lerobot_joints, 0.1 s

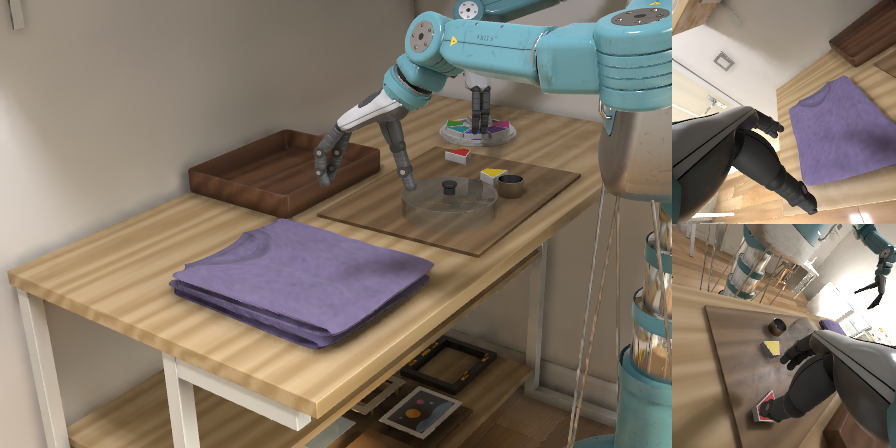R joints 59 57 -73 77 113 -74 -98, 417 -318 97, 0 0 -100, -29 96 0, 64, tips 15 7 125, 21 86 126, 4 86 125. L joints 20 85 -25 123 57 -56 43, 430 390 234, 0 0 -100, -100 0 0, 96, tips 15 12 123, 21 -106 124, 4 -106 125. Torso joints 385. Base. Camera 55 1531 698, 32 -86 -40, -94 -33 -4
{"right_j1.pos": 58.5, "right_j2.pos": 56.7, "right_j3.pos": -73.1, "right_j4.pos": 77.2, "right_j5.pos": 112.7, "right_j6.pos": -74.4, "right_j7.pos": -98.3, "right_grip.pos": 67, "right_thumb_x.pos": 14.8, "right_thumb_y.pos": 7.3, "right_thumb_z.pos": 124.7, "right_index_x.pos": 20.8, "right_index_y.pos": 86.2, "right_index_z.pos": 125.6, "right_middle_x.pos": 3.9, "right_middle_y.pos": 86.2, "right_middle_z.pos": 125.5, "left_j1.pos": 20.3, "left_j2.pos": 85.1, "left_j3.pos": -24.8, "left_j4.pos": 122.8, "left_j5.pos": 56.9, "left_j6.pos": -56.3, "left_j7.pos": 43.3, "left_grip.pos": 100, "left_thumb_x.pos": 15.2, "left_thumb_y.pos": 12.0, "left_thumb_z.pos": 123.1, "left_index_x.pos": 21.2, "left_index_y.pos": -105.7, "left_index_z.pos": 124.2, "left_middle_x.pos": 4.1, "left_middle_y.pos": -106.2, "left_middle_z.pos": 125.3, "t1.pos": 384.8, "forward.pos": 0.0, "left.pos": 0.0, "turn_left.pos": 0.0}

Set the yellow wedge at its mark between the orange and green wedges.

{"right_j1.pos": 60.3, "right_j2.pos": 51.0, "right_j3.pos": -75.0, "right_j4.pos": 79.2, "right_j5.pos": 108.5, "right_j6.pos": -82.6, "right_j7.pos": -105.6, "right_grip.pos": 67, "right_thumb_x.pos": 14.6, "right_thumb_y.pos": 7.4, "right_thumb_z.pos": 124.7, "right_index_x.pos": 20.8, "right_index_y.pos": 85.9, "right_index_z.pos": 125.5, "right_middle_x.pos": 3.9, "right_middle_y.pos": 86.4, "right_middle_z.pos": 125.5, "left_j1.pos": 20.2, "left_j2.pos": 85.1, "left_j3.pos": -24.8, "left_j4.pos": 122.8, "left_j5.pos": 56.9, "left_j6.pos": -56.1, "left_j7.pos": 43.4, "left_grip.pos": 100, "left_thumb_x.pos": 15.2, "left_thumb_y.pos": 12.0, "left_thumb_z.pos": 123.1, "left_index_x.pos": 21.2, "left_index_y.pos": -105.7, "left_index_z.pos": 124.2, "left_middle_x.pos": 4.1, "left_middle_y.pos": -106.2, "left_middle_z.pos": 125.3, "t1.pos": 384.8, "forward.pos": 0.1, "left.pos": 0.2, "turn_left.pos": 0.0}
